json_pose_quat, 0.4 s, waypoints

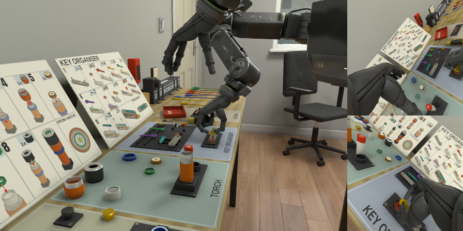R 453 -55 33, 0 11 -99, 98 -22 -2, 7, tips 15 24 91, 15 52 92, 6 37 56, -8 35 50, -18 34 45. L 541 93 242, 0 0 -100, -72 70 0, 81, tips 13 10 103, 18 -89 104, 3 -90 105, -11 -90 102, -24 -88 86. Base. Camera 661 693 307, -12 -95 -27, -99 13 -1
{"right": {"position": [0.453, -0.055, 0.033], "rotation": [0.041, -0.779, -0.625, -0.034], "gripper": 0.007, "thumb": [0.015, 0.024, 0.091], "index": [0.015, 0.052, 0.092], "middle": [0.006, 0.037, 0.056], "ring": [-0.008, 0.035, 0.050], "little": [-0.018, 0.034, 0.045]}, "left": {"position": [0.541, 0.093, 0.242], "rotation": [0.001, 0.390, -0.921, -0.001], "gripper": 0.081, "thumb": [0.013, 0.010, 0.103], "index": [0.018, -0.089, 0.104], "middle": [0.003, -0.090, 0.105], "ring": [-0.011, -0.090, 0.102], "little": [-0.024, -0.088, 0.086]}, "base": [0.000, 0.000, 0.000]}

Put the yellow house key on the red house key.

{"right": {"position": [0.453, -0.055, 0.023], "rotation": [0.058, -0.768, -0.637, -0.044], "gripper": 0.000, "thumb": [0.016, 0.028, 0.089], "index": [0.015, 0.048, 0.090], "ring": [-0.009, 0.034, 0.051]}}
